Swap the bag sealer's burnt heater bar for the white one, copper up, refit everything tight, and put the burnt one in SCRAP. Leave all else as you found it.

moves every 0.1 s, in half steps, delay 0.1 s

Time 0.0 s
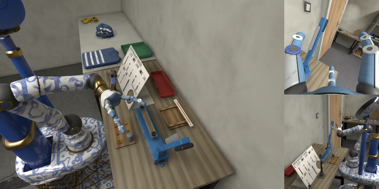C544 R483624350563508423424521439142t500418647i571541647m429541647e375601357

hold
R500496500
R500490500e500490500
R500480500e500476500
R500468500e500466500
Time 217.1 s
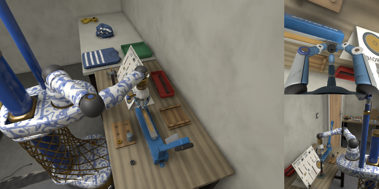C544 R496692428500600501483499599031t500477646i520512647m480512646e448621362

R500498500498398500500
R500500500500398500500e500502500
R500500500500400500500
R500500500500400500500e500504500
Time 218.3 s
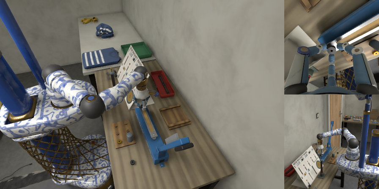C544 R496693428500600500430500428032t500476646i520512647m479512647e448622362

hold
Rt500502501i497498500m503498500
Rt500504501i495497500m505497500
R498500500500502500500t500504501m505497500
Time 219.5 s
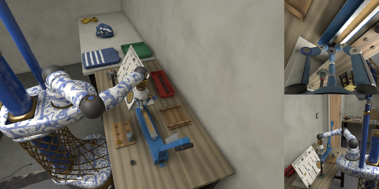C544 R496694428500600500406500465020t500482646i516508646m485510646e448622362

R502500500500602500500t500511495i484493492m514490492
R500498500500602500500i484492491m515489491e500500500
R500498500500600500500
R500498500500600500500i484493491e500500500
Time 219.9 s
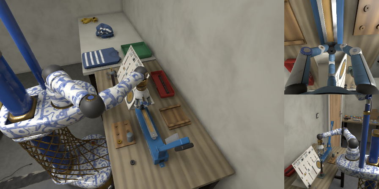C544 R496694428500600500409500541019t500482645i515508645m485509646e449622362

R502498500500602500500e500506498
R502498500502602500500
R500500500501600498500e497498497
R500498500500600500500
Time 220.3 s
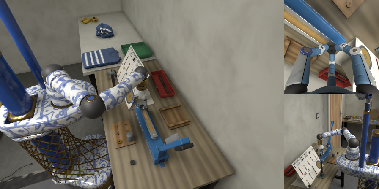C544 R496694428500600501463499593019t500482645i516508645m485509646e449622362

R502498500500600500500e500500500
R500498500500602500500
R500498500502602500500e497502497
R500498500502600500500
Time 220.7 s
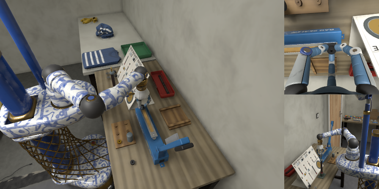C544 R496694428500600500539500592019t500482645i515508645m485509646e449622362

R500498498502600500500e500498502
R500498500500600500500e500500500
R500498500500602500500e500500500
R500500500502602500500i483494492m514489491e500500500
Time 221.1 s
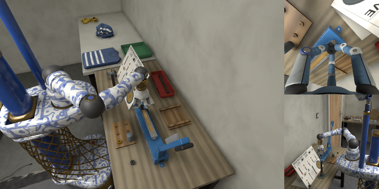C544 R496694428500600500592500539019t500482646i516508645m485509646e449622362

R500498500502600500500e500500500
R500498500500594500500
R500498500500558500500e500500500
R500498500500520500500
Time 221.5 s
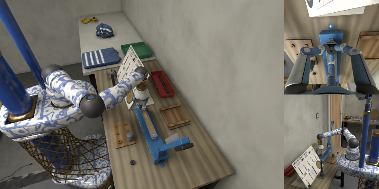C544 R496694428500600500594500466019t500482646i515509645m484508646e449621362

Rt500509496i487495494m513491493
Rt500507497i489497495m510493495
Rt500505498i492497497m508495496
R500498498500498500500t500502499i497499499m503498499
R500496498500494500500t500499500i501500500m500500499
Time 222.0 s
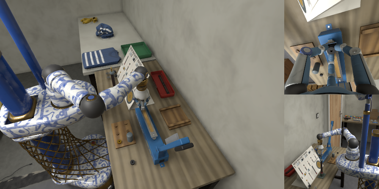C544 R496694428500600500590500457020t500482646i515509646m484508646e449622362

R500496500500488500500m499500500
R500496500500476500500t500499499i501501499m499501499
R500496500500444500500t500498499i501501499m498501499e500502500
R500496500500414500500m498501500
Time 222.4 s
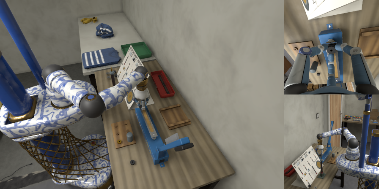C544 R496693428500600500594500467024t500479646i517510646m482509646e449621362

R500498500500402500500t500499500i501501500e500502500
R498500500500400500500t500499501i502501501m498501501
R500500500500398500500t500499501i502501501m499502500e500502500
R500500500498398500500t500499501i502501501m499502500e500508498
